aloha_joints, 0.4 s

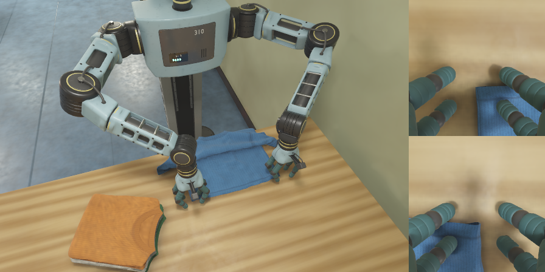R joints 96 28 -117 90 -99 59 -24, 551 -116 827, 26 0 -97, 0 -100 0, 39, tips 19 -28 131, 19 28 131, -19 28 131, -19 -29 131. L joints 96 44 -117 94 -100 58 -36, 554 221 827, 26 0 -97, 1 -100 0, 40, tips 19 28 131, 19 -28 131, -19 -29 131, -19 28 131. Torso joints 660. Base. Camera 839 -173 1567, -57 19 -80, 30 95 1
[1.675, 0.776, -2.036, 1.638, -1.754, 1.005, -0.621, 0.36, 0.019, 0.028, 0.131, 0.019, -0.028, 0.131, -0.019, -0.029, 0.131, -0.019, 0.028, 0.131, 1.674, 0.490, -2.038, 1.568, -1.734, 1.030, -0.415, 0.35, 0.019, -0.028, 0.131, 0.019, 0.028, 0.131, -0.019, 0.028, 0.131, -0.019, -0.029, 0.131, 0.660, 0.000, 0.000, 0.000]

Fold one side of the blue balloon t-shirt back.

[1.652, 0.766, -2.041, 1.620, -1.765, 0.986, -0.619, 0.36, 0.019, 0.028, 0.131, 0.019, -0.027, 0.131, -0.019, -0.029, 0.131, -0.019, 0.029, 0.131, 1.652, 0.481, -2.043, 1.547, -1.744, 1.015, -0.417, 0.35, 0.019, -0.028, 0.131, 0.019, 0.027, 0.131, -0.019, 0.029, 0.131, -0.019, -0.028, 0.131, 0.660, 0.000, 0.000, 0.000]
